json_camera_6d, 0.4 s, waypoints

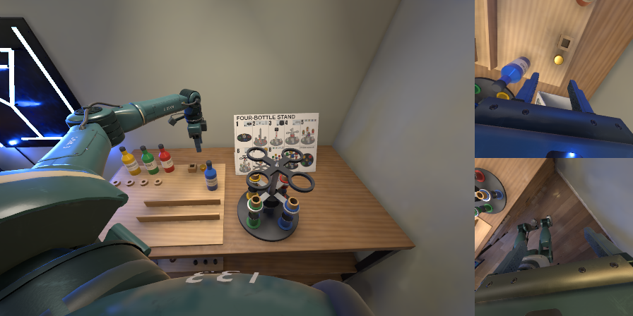R 381 93 103, 0 76 64, 87 32 -38, 110. L -172 -58 715, 1 77 64, -12 -64 76, 56. Base. Head 30 40. Camera 597, 0 -77 -64
{"right": {"position": [0.381, 0.093, 0.103], "rotation": [0.500, -0.558, 0.662, 0.866, 0.323, -0.382], "gripper": 0.110}, "left": {"position": [-0.172, -0.058, 0.715], "rotation": [-0.993, 0.083, -0.084, -0.118, -0.636, 0.762], "gripper": 0.056}, "base": [0.000, 0.000, 0.000], "head": [0.523, 0.699]}

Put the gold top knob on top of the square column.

{"right": {"position": [0.381, 0.093, 0.103], "rotation": [0.500, -0.558, 0.662, 0.866, 0.323, -0.383], "gripper": 0.110}, "left": {"position": [-0.179, 0.025, 0.803], "rotation": [-0.992, 0.089, -0.091, -0.127, -0.641, 0.757], "gripper": 0.056}, "base": [0.000, 0.000, 0.000], "head": [0.522, 0.699]}
